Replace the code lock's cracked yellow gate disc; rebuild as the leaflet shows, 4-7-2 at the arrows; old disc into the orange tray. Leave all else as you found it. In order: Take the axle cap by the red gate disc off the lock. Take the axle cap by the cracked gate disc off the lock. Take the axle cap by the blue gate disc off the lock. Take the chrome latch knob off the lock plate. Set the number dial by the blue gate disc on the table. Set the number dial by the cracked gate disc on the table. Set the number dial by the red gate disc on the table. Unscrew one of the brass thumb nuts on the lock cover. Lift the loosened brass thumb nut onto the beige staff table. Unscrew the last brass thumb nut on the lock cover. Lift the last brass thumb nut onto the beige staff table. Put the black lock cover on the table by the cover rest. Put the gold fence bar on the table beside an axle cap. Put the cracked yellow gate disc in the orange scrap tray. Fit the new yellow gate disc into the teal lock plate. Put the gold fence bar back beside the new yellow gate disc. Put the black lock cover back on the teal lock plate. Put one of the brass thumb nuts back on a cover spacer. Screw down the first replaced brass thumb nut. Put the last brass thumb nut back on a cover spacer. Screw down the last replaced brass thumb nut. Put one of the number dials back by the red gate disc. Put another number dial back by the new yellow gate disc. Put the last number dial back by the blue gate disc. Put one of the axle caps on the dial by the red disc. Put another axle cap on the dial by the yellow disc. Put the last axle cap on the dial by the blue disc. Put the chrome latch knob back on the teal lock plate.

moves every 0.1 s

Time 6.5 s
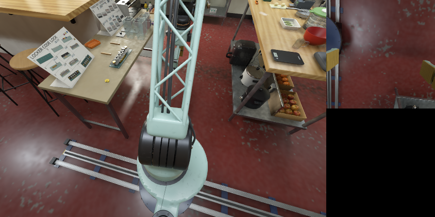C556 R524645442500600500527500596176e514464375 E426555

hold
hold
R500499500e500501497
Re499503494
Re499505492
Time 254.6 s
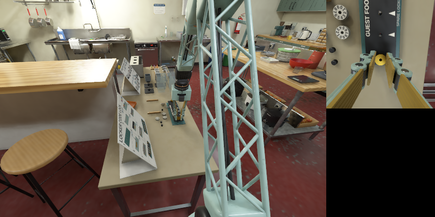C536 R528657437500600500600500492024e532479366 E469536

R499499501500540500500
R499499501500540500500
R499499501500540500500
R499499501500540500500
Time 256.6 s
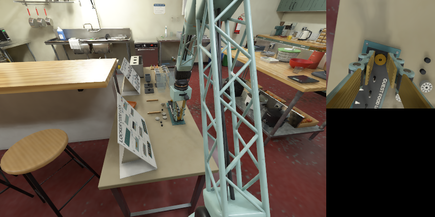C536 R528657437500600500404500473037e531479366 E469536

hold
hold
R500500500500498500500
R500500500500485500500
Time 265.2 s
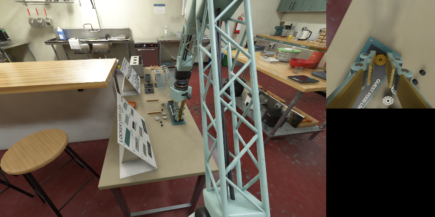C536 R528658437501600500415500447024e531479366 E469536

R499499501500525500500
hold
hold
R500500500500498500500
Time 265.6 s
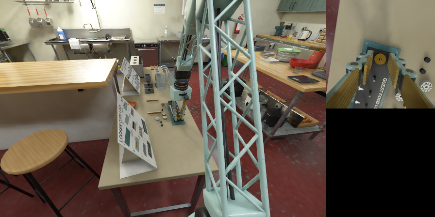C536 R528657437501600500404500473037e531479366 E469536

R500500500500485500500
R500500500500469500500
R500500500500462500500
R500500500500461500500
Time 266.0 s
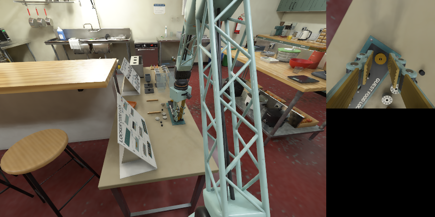C536 R528657437501600500421500439037e531479366 E469536

R500500500500461500500
R500500500500461500500
R500500499500461500500
R500500500500461500500
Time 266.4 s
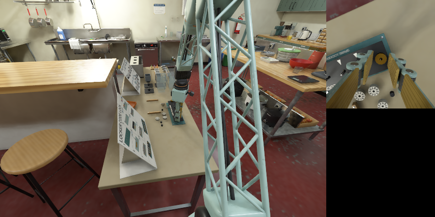C536 R528657437501600500462501407037e531479365 E469536

R500500500500461500500
R500500500500461500500
R500500500500461500500
R500500500499461500500
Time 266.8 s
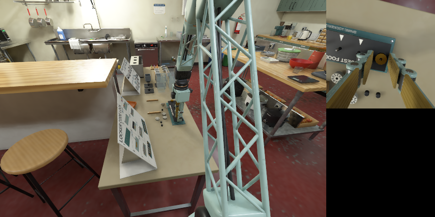C536 R528657437500600501529501404037e531479365 E469536

R500500500499461500500
R500500500500461500500
R500500500500461500500
R500500500500461500500
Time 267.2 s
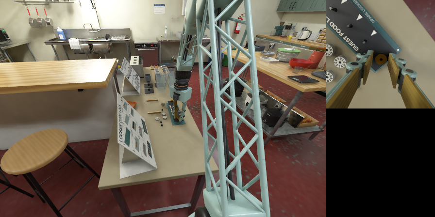C536 R528657437500600500579500438037e532479366 E469536

R500500500500461500500
R500500500500462500500
R500500500500461500500
R500500500500461500500
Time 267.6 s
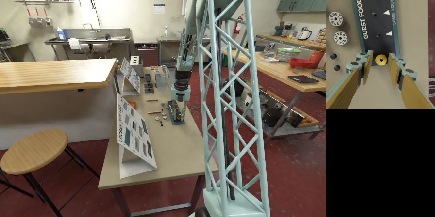C536 R528657437500600500600500494037e532479365 E469536

R500500500500461500500
R500500500500461500500
R500500500500461500500
R500500500500461500500
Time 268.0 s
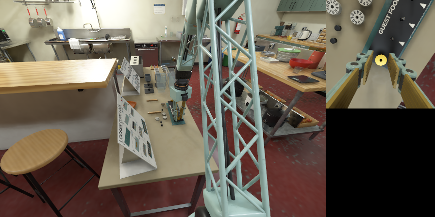C536 R528657437500600500586500552037e532479366 E469536

R500500500500462500500
R500500500500462500500
R500500500500461500500
R500500500500461500500
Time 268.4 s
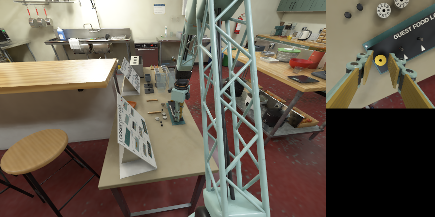C536 R528657437500600500542500591037e532479366 E469536

R500500500500461500500
R500500500500460500500
R500500500500460500500
R500500500500460500500
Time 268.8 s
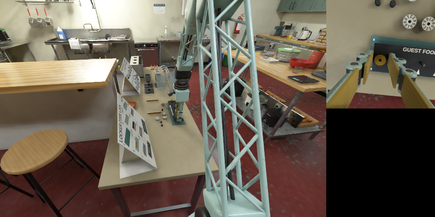C536 R528657437500600500481500598037e532479366 E469536

R500500500500459500500
R500500500500459500500
R500500500500460500500
R500500500500461500500
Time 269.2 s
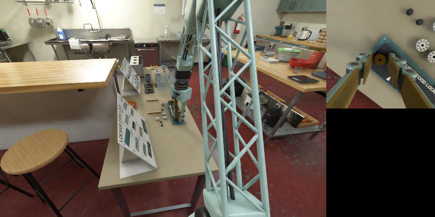C536 R528657437500600500427500569037e532479366 E469536

R500500500500474500500
R500500500500490500500
hold
R500500500500501500463
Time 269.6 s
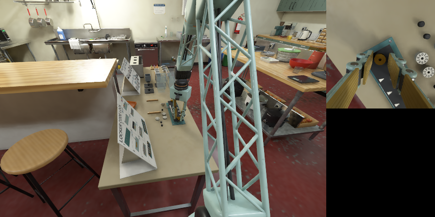C536 R528657437500600500413500549037e532479366 E469536

hold
hold
hold
hold
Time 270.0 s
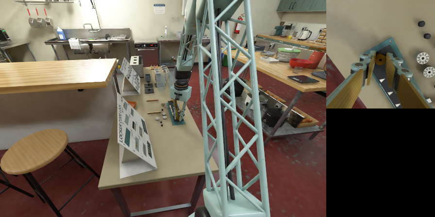C536 R528657437500600499413501550024e532479366 E469536

hold
R499500501501517500500
R499500501501535500500
R499500501500541500500
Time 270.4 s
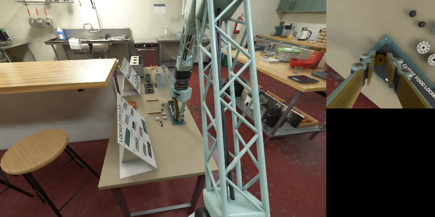C536 R528657437500600500434501575024e531479366 E469536

R500500501500541500500
R500500501500541500500
R499500501500541500500
R499500501501541500500
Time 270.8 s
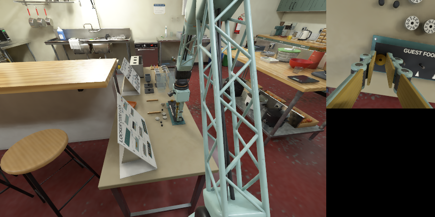C536 R528657437500600499491501600024e532479366 E469536

R499499500501541500500
R500499500500540500500
R500499500500540500500
R499499500501540500500
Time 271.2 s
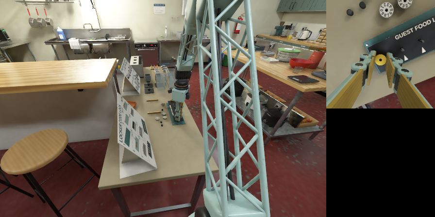C536 R528657437500600500550500586024e532479366 E469536

R499499500500539500500
R499499500500539500500
R500499500500539500500
R499499500500539500500
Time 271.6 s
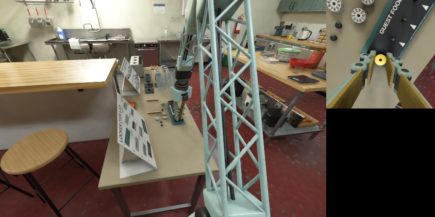C536 R528657437500600500591500542024e532479366 E469536

R499499500500539500500
R499499500500539500500
R499499500500539500500
R499499500500539500500
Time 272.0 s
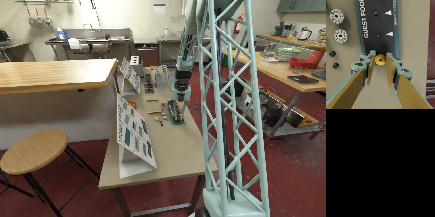C536 R528658437500600500599500484024e532479366 E469536

R499499500500539500500
R499499500500539500500
R499499500500539500500
R499499500500539500500
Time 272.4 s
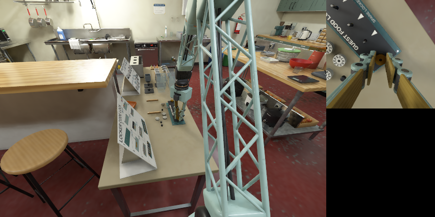C536 R528658437500600500572500430024e532479366 E469536

R499499500500539500500
R499499500500539500500
R498499500500539500500
R498499500500539500500
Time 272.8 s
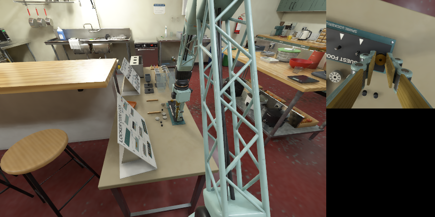C536 R528658437500600500519500402024e532479366 E469536

R498499500500539500500
R499499501500539500500
R499499501500539500500
R499499501500539500500
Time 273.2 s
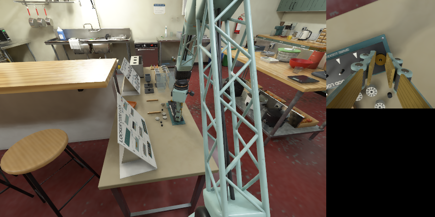C536 R528658437501600500460500408024e531479366 E469536

R498499501501539501500
R498499501501539500500
R499499501500539500500
R499499501501538500500
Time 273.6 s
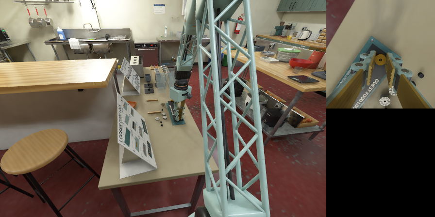C536 R528658437501600499415500447024e531479366 E469536

R499499501501537501513
R499499501501524501500
hold
hold
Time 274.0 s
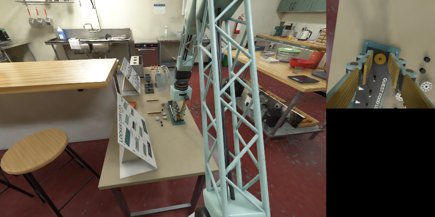C536 R528657437500600500404500474037e532479366 E469536

R500500500500498500500
R500500500500485500500
R500500500500469500500
R500500500500462500500
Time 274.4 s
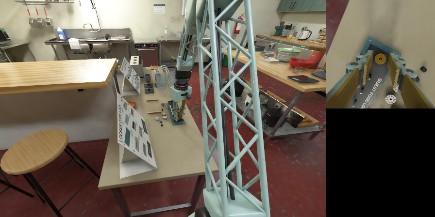C536 R528657437500600500416500445037e532479366 E469536

R500500500500460500500
R500500500500460500500
R500500500500461500500
R500500500500462500500
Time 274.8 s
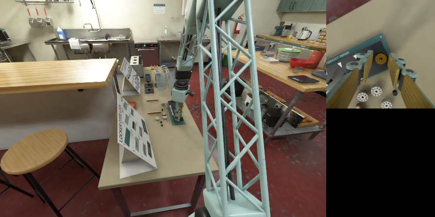C536 R528657437500600500463500407037e532479365 E469536

R500500500500461500500
R500500500500461500500
R500500500500461500500
R500500500500461500500
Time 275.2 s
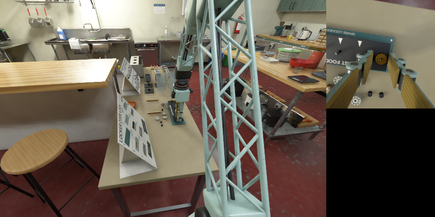C536 R528657437500600500522500402037e532479365 E469536

R500500500500461500500
R500500500500461500500
R500500500500461500500
R500500500500461500500
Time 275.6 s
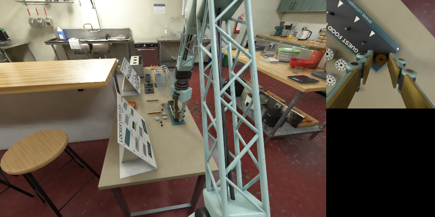C536 R528657437500600500574500432037e532479365 E469536

R500500500500462500500
R500500500500461500500
R500500500500461500500
R500500500500461500500
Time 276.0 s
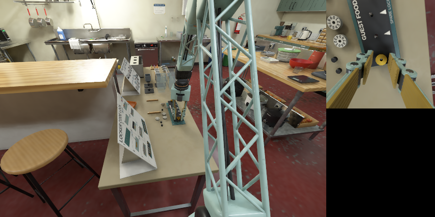C536 R528657437499600500599501486037e532479366 E469536

R500500500500461500500
R500500500500461500500
R500500500500461500500
R500500500500461500500
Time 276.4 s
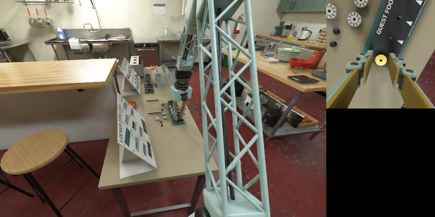C536 R528657437499600500589501545037e532479366 E469536

R500500500500461500500
R500500500501462500500
R500500500501462500500
R500500499500461500500
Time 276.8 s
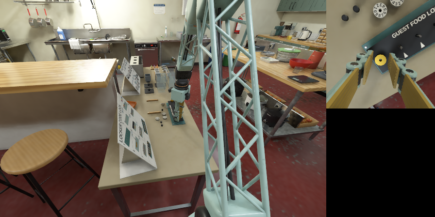C536 R528657437500600500548500588037e532479366 E469536

R500500500500461500500
R500500500500461500500
R500500500500460500500
R500500500500460500500
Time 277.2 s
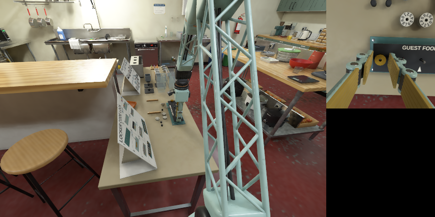C536 R528657437500600500489500599037e532479366 E469536

R500500500500460500500
R500500500500459500500
R500500500500459500500
R500500500500460500500
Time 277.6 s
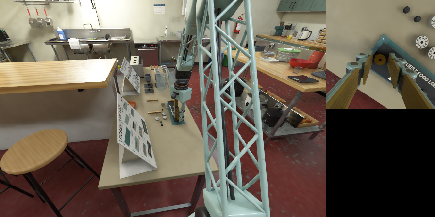C536 R528657437500600499433500574037e532479366 E469536

R500500500500461500500
R500500500500474500500
R500500500500490500500
hold
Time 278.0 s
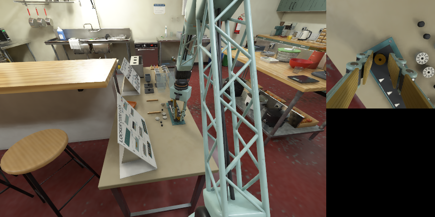C536 R528657437500600499413500549037e532479366 E469536

R500500500500501500463
hold
hold
hold
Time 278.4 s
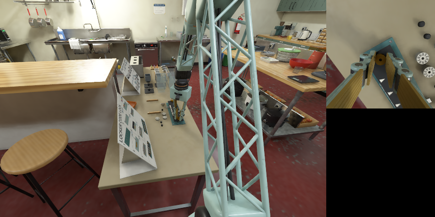C536 R528657437500600499413500550025e532479366 E469536

hold
hold
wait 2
R499500501501517500500
R499500501501535500500
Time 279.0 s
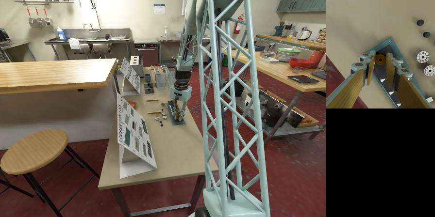C536 R528657437500600500419500558024e532479366 E469536

R499500501500541500500
R500500501500541500500
R500500501500541500500
R500500501500541500500
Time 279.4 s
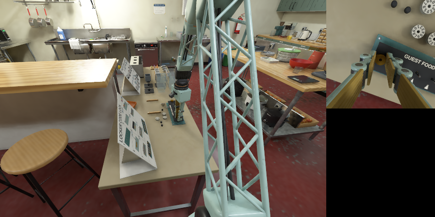C536 R528657437500600500468500595024e532479366 E469536

R499500501500541500500
R500500501500541500500
R500500500500540500500
R500500500500539500500
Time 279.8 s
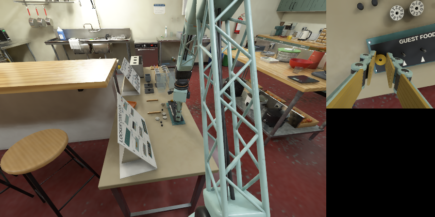C536 R528657437500600500530500596024e532479366 E469536

R500500500500539500500
R500500500500539500500
R500500500500539500500
R499500500500539500500
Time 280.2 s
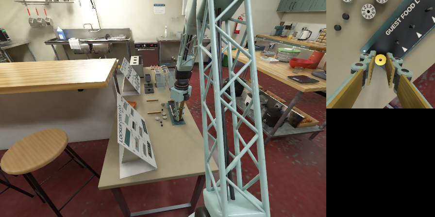C536 R528657437500600500579500562024e532479366 E469536

R499500500500539500500
R499499500500539500500
R499499500500539500500
R499499500500539500500
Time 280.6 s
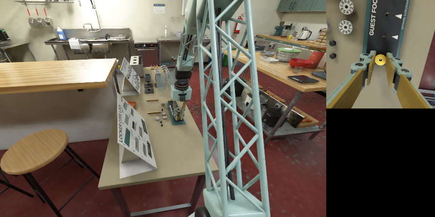C536 R528657437500600500600500506024e532479366 E469536

R499499500500539500500
R499499500500539500500
R499499500500539500500
R499499500500539500500
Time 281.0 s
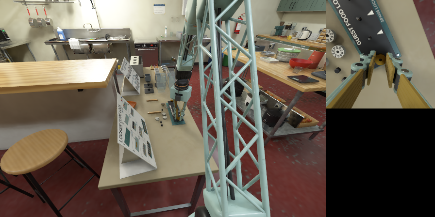C536 R528657437500600500586500448024e532479366 E469536

R499499500500539500500
R498499500500539500500
R498499500500539500500
R498499500500539500500
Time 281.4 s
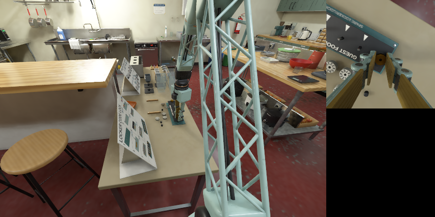C536 R528658437500600500541500409024e532479366 E469536

R498499500500539501500
R498499500500539501500
R498499500500539500500
R498499501500538500500
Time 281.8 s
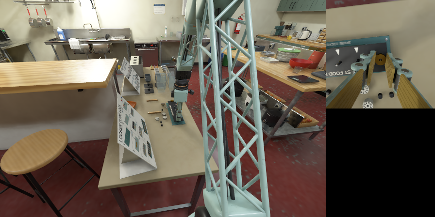C536 R528658437501600500482500402024e531479366 E469536

R498499501500538501500
R498499501501539501500
R498499501501539501500
R499499501501539501500
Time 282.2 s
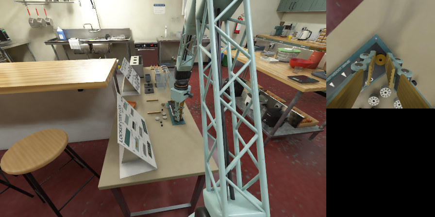C536 R528658437501600499430500429024e531479366 E469536

R499499501501540500500
R499499501501538500500
R498499501500525500500
hold
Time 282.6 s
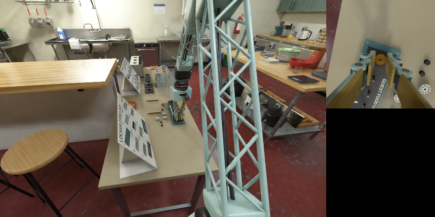C536 R528658437501600500404501471025e531479366 E469536

R499499500
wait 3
R499498500
hold
hold
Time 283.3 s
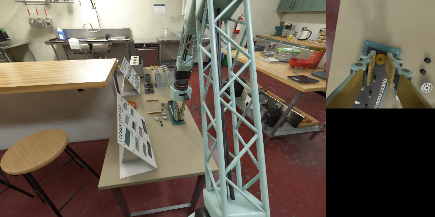C536 R528658437501600500404501473025e531479366 E469536

R499498500500501501514
hold
hold
hold
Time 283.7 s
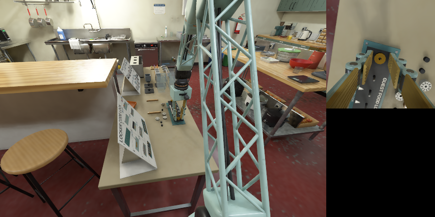C536 R528657437500600500404500473039e532479365 E469536

hold
hold
R500495500500483500500
R500491500500466500505
R497489501500461500500
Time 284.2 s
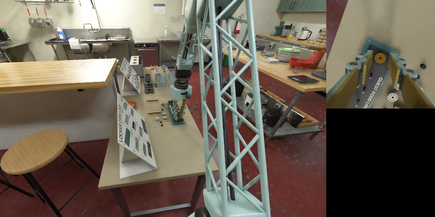C536 R528656437500600500410500457039e532478364 E469536

R493490502500461500500
R485492503500461500500
R478496505500461500500
R473499506500461500500
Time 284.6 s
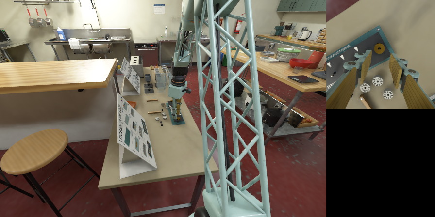C536 R522652439500600500457500410044e528477363 E469536

R471500506500461500500
R470499506500462500500
R470500506500462501500
R471500506500461501500
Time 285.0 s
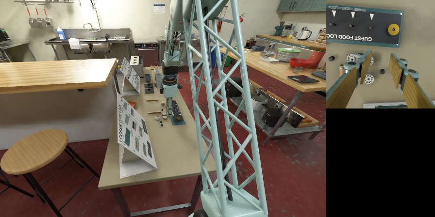C536 R509651441501600500516500401044e521479364 E469536

R471501507500461501500
R470503506500462501500
R471505505500462501500
R475508505500461501500
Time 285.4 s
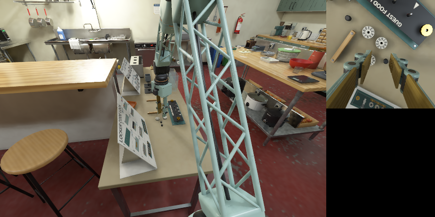C536 R496653444501600500569499427044e513482366 E469536

R480511505500461501500
R486513504501461502500
R491513502501462502500
R496510500500462501500
